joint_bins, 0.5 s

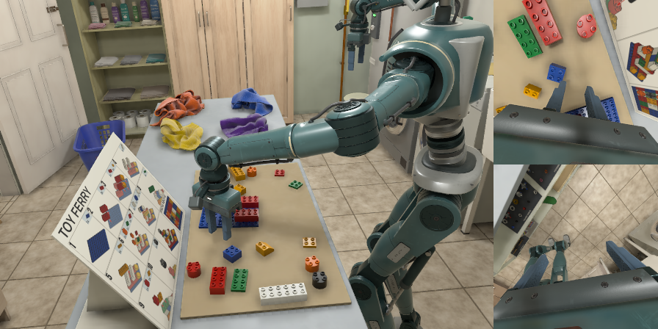R joints -13 117 19 123 -65 80 -142, 346 -333 249, 0 0 -100, 0 -100 0, 110. L joints 94 87 -111 81 -87 73 -103, 370 589 63, 1 0 -100, 99 -12 1, 37. Torso joints 436. Base. Camera -108 1189 644, 48 -74 -47, -85 -52 -5

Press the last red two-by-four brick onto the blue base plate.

128 128 128 128 128 128 128 255 120 138 130 98 138 126 158 85 128 128 128 128
